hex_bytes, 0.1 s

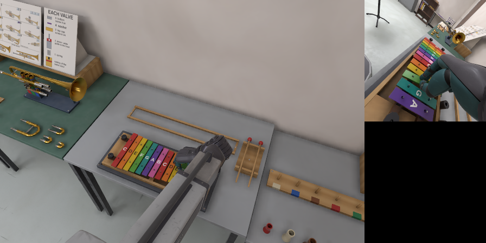R 9 924 521, -9 100 -4, -93 -6 37, 4, tips 16 40 120, 23 55 121, 7 63 123, -8 29 64, -18 31 57. Base. Camera 1000, 0 76 65, 100 -1 0

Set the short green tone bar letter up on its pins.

800800800800800800FF37FC7F08048008008008008008007FB7FC80E802800812800800800
